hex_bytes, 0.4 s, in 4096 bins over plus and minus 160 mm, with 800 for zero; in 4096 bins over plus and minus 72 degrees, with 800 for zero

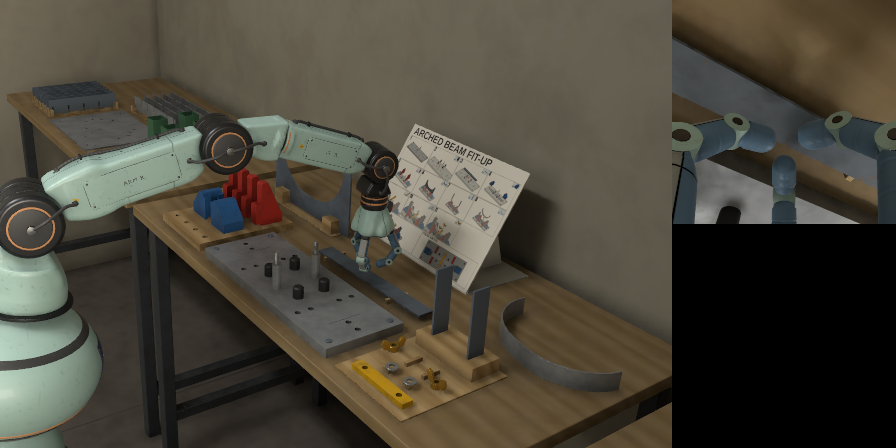R 106 804 1613, 0 100 2, 58 2 -81, 19, tips 0 -15 133, 17 10 133, -15 9 133. Base. Camera 1706, 1 40 92, 100 -4 0

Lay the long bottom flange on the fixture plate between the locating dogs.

800800800800800800F8480083B8007B57D480284A7D1803800800800
